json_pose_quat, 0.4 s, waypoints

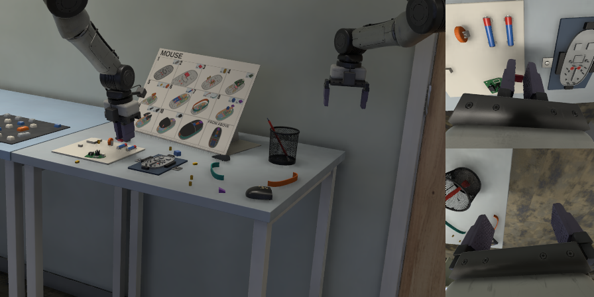R 54 -265 197, 0 0 -100, -43 -90 1, 94. L 270 317 67, 10 -17 -98, -87 -49 0, 17. Base. Camera -1479 734 542, 89 -37 -27, -36 -93 6
{"right": {"position": [0.054, -0.265, 0.197], "rotation": [0.002, 0.975, -0.223, -0.001], "gripper": 0.094}, "left": {"position": [0.270, 0.317, 0.067], "rotation": [0.051, 0.860, -0.500, 0.086], "gripper": 0.017}, "base": [0.000, 0.000, 0.000]}

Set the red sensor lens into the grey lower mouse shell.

{"left": {"position": [0.201, 0.243, 0.065], "rotation": [0.042, 0.902, -0.419, 0.091], "gripper": 0.000}}
